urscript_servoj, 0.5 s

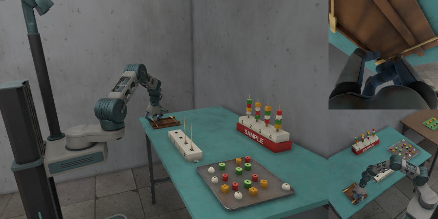R joints 26 -64 50 81 -21 26 -120, 569 355 33, 7 47 -88, -99 14 0, 30, tips 0 -24 158, -13 0 134, 0 24 158, 23 0 98. Torso joints 572. Base. Camera 51 -1087 574, 37 88 -29, 91 -40 -6
servoj([0.4554, -1.1246, 0.8763, 1.4195, -0.3707, 0.4477, -2.0984])
rq_move(208)
set_thumb([0.000, -0.024, 0.158])
set_index([-0.013, 0.000, 0.134])
set_middle([0.000, 0.024, 0.158])
set_ring([0.023, 0.000, 0.098])
set_torso([0.572])
set_base([0.000, 0.000, 0.0000])

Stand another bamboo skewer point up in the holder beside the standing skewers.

servoj([0.4564, -1.1271, 0.8820, 1.4235, -0.3677, 0.4363, -2.1023])
rq_move(212)
set_thumb([0.000, -0.019, 0.158])
set_index([-0.015, 0.000, 0.132])
set_middle([0.000, 0.020, 0.159])
set_base([0.000, 0.000, -0.0003])
